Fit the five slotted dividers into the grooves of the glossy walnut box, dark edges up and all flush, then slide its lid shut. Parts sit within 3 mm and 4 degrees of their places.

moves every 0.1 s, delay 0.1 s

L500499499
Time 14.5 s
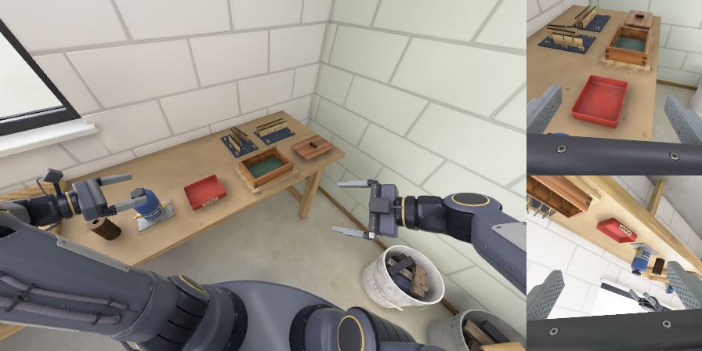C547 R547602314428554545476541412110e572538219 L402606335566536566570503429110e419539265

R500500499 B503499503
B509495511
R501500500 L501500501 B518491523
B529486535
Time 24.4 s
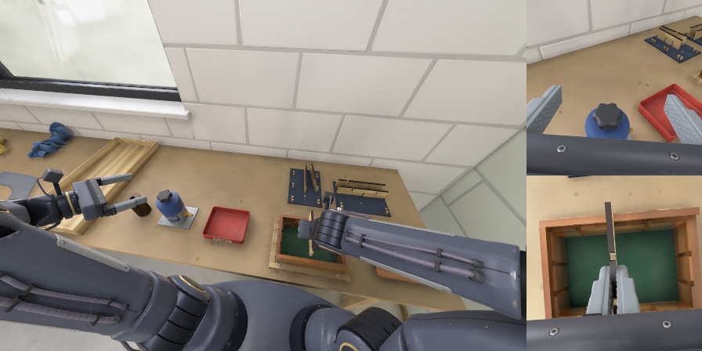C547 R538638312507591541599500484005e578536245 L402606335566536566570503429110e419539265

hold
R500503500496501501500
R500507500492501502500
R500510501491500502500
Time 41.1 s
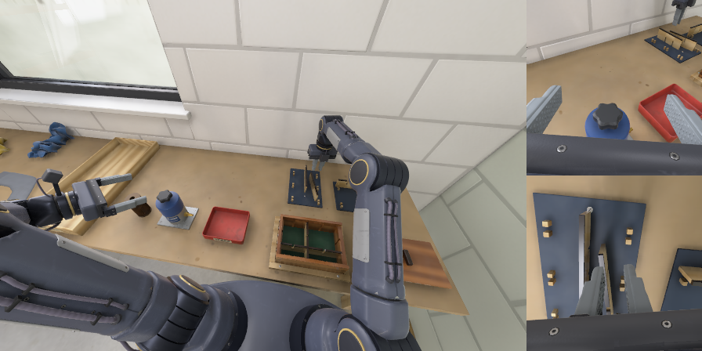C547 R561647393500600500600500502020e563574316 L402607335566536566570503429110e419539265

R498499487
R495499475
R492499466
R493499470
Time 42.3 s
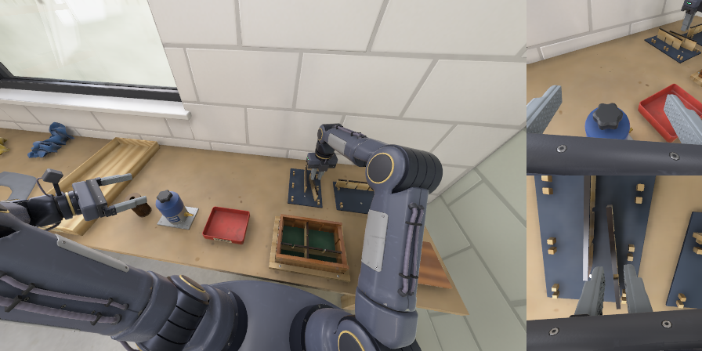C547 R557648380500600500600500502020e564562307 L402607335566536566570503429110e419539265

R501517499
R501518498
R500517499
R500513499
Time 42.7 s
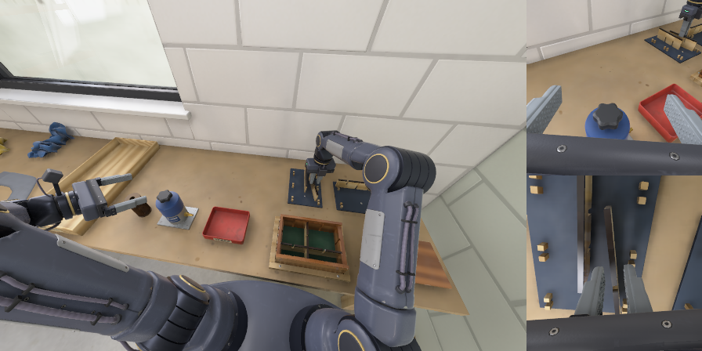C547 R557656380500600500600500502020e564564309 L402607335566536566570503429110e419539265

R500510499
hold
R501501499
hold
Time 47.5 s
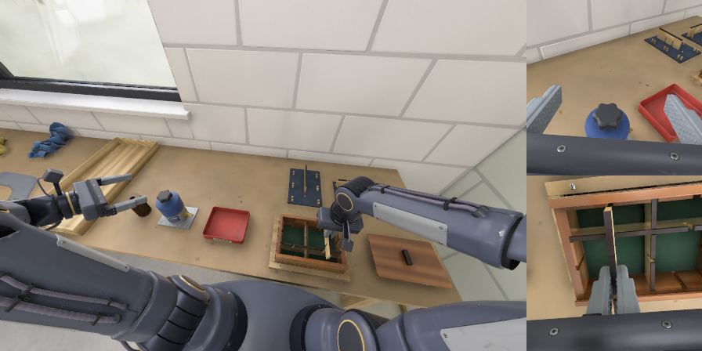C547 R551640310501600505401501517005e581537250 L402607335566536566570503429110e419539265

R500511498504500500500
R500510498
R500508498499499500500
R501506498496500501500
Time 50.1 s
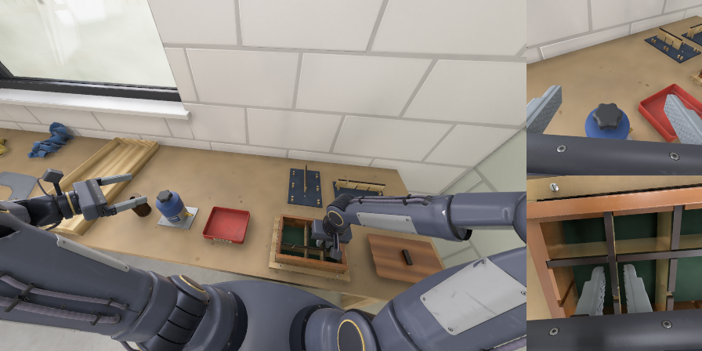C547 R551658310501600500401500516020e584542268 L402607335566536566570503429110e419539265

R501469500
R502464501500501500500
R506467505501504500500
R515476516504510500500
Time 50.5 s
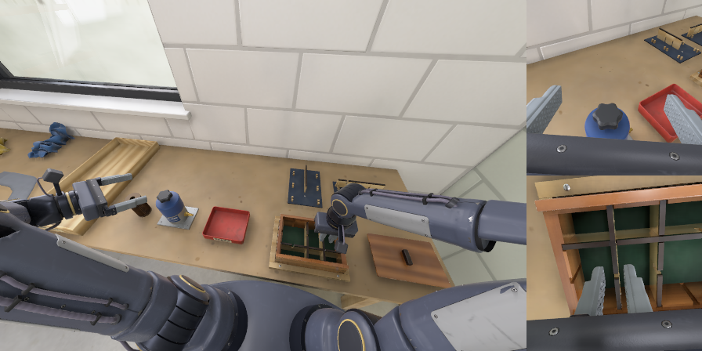C547 R552646311501600501402501517020e583539259 L402607335566536566570503429110e419539265

R527489531509519500500
R537497543515526500500
R542499550520529500500
R544498551521529501500
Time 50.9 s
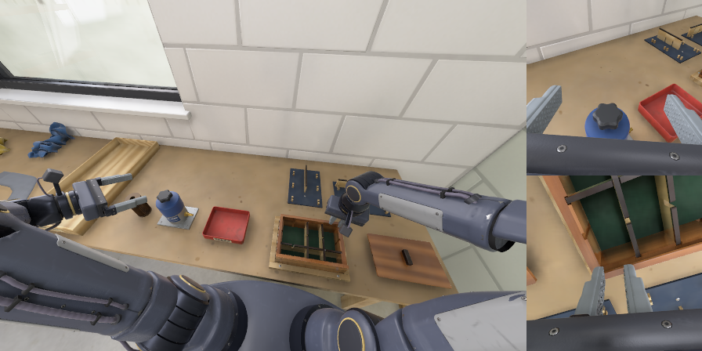C547 R563642324503599515410496544020e583539255 L402607335566536566570503429110e418539265

R546498552520530502500
R546499550516530503500
R545499549511530505500
R544499547504530507500
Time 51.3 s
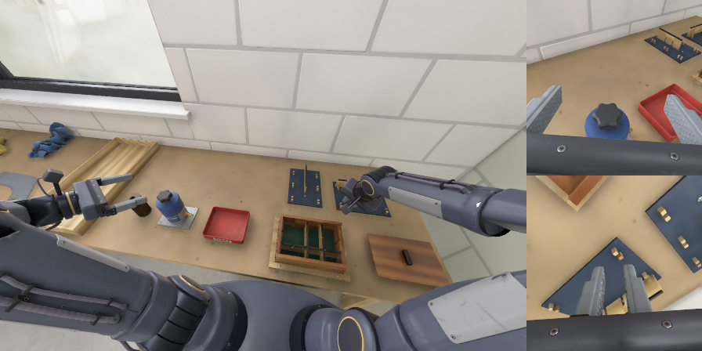C547 R581641345511593536436479574020e585540260 L402606335566536566570503429110e418539265

R544500546497530510500
R541501542491529511500
R538502538487527511500
R532503533486524511500
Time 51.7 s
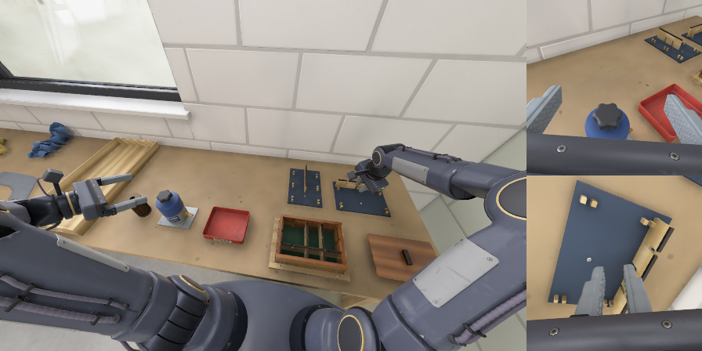C547 R600642365510597521479481596020e590552282 L402607335565536566570503429110e418539265

R530506530487522509500
R528509527488520507500
R523510524491517505500
R517510517494513503500
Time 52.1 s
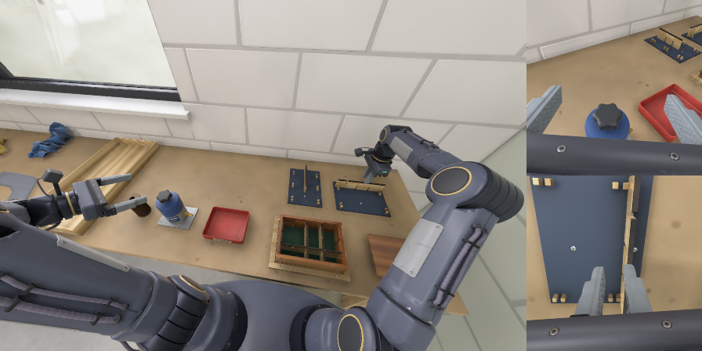C547 R611645376502600503507497600020e592565297 L402606335565536566570503429110e418539265

R510507510498508501500
hold
R502499500
hold
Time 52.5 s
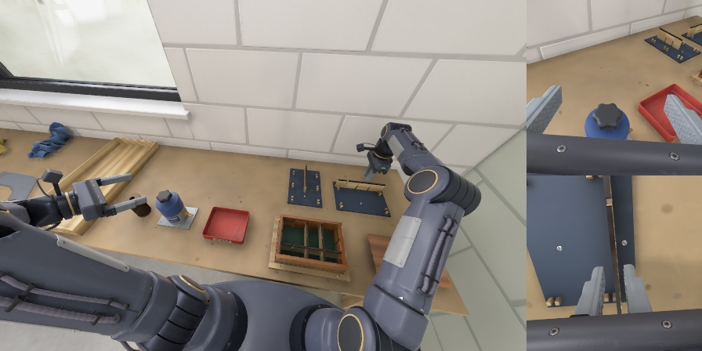C547 R614647379500600500517500599020e592576305 L402606335565536566570503429110e418539265

hold
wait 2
R499499500
hold
hold
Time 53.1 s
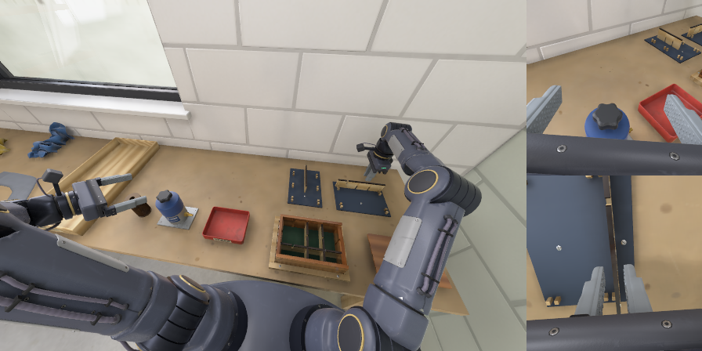C547 R614647380500600500516500599020e592576305 L402606335566536566570503429110e418539265

hold
R500504499
R500509499
R500515498
R500518498
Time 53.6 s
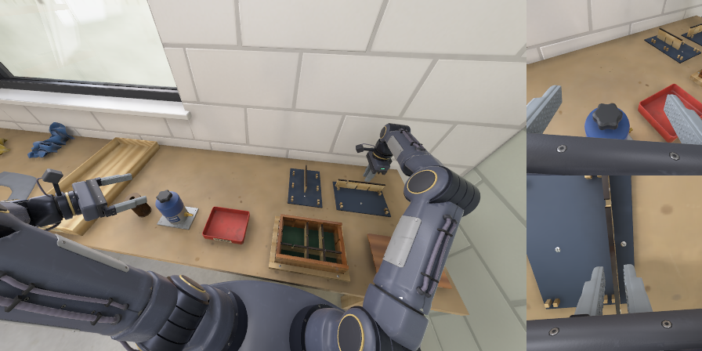C547 R614649380500600500516500599020e592576306 L402606335566536566570503429110e418539265

R500519499
R500516499
R500513499
R500509499
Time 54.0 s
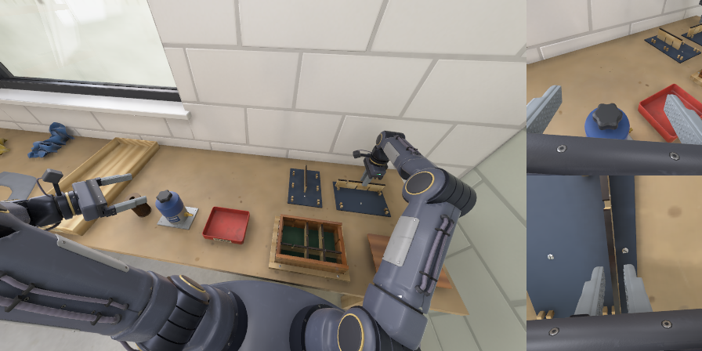C547 R614656380500600500516500599020e593579306 L402606335566536566570503429110e418539265

hold
R500501499
hold
R500499499500500501480
hold
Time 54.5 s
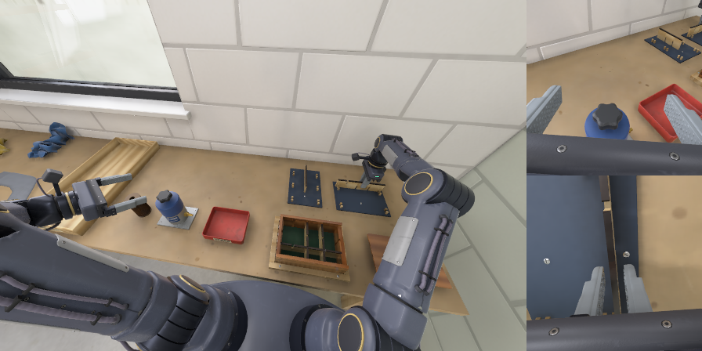C547 R614659380500600500516500599020e593579307 L402606335566536566570503429110e418539265

R501499499500500500500
hold
R500499499
hold
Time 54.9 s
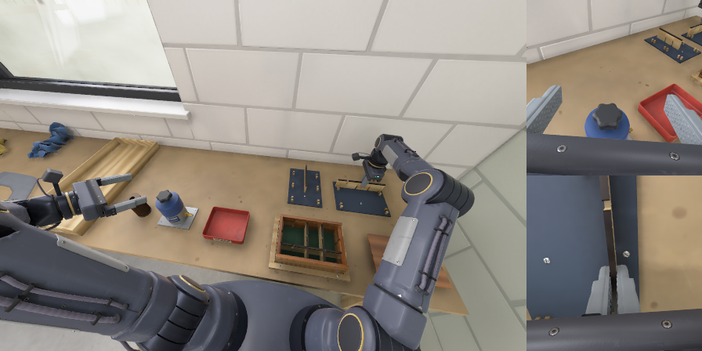C547 R614659380500600500516500599005e593580307 L402606335566536566570503429110e418539265

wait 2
R500494499
R500486499
R500472499
R499461499
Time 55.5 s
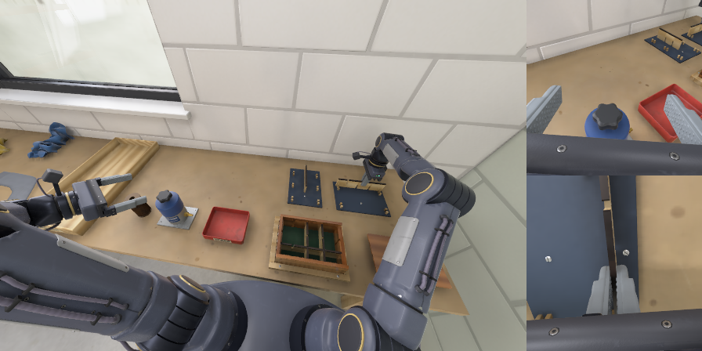C547 R614656379500600500516500599005e593578306 L402606335566536566570503429110e418539265

R498454498
R494454494
R482464483
R469476471
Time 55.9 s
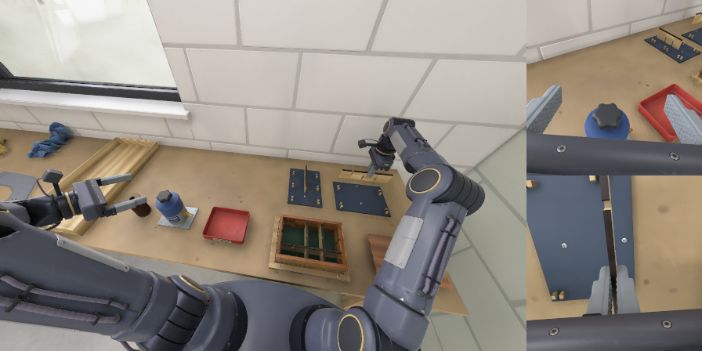C547 R613640379500600500516500599005e591573304 L402606335566536566570503429110e418539265

R459488461
R452495456
R450499454
R451500454
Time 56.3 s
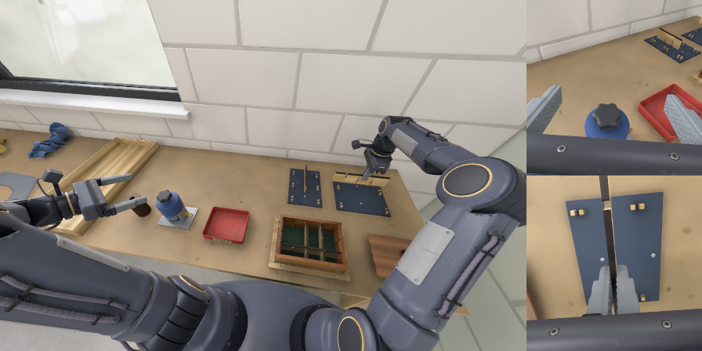C547 R597634365500600500516500599005e588555289 L402606335566536566570503429110e418539265

R450499454
R450499454
R450499454
R451500454
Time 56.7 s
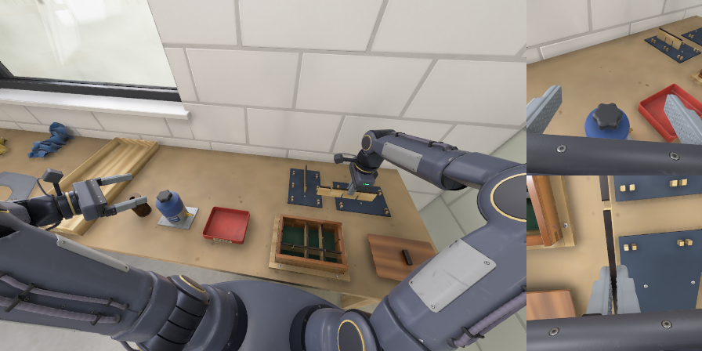C547 R577634347500600500516500599005e583544275 L402607335566536566570503429110e418539265

R452499455
R451499455
R454499458
R457501460
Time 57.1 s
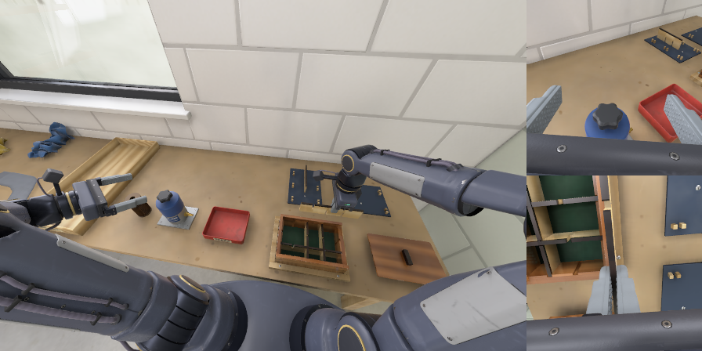C547 R557634329500600500516500599005e580539263 L402607335566536566570503429110e419539265

R470505472
R482509484
R494509494
R499508498
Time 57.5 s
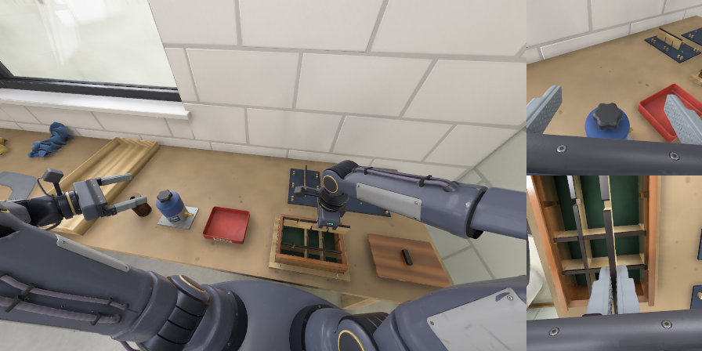C547 R544636317500600500516500599005e578537259 L402607335566536566570503429110e419539266

R501505499
hold
hold
hold
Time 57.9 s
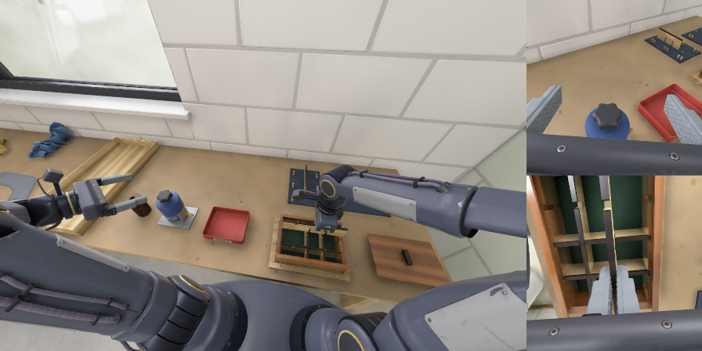C547 R543638316500600500516500599005e578538260 L402607335566536566570503429110e419539265

R501503499501500503500
R501507499502500506500
R502510498502500506500
R502511498501501504500
R501511499500501503500
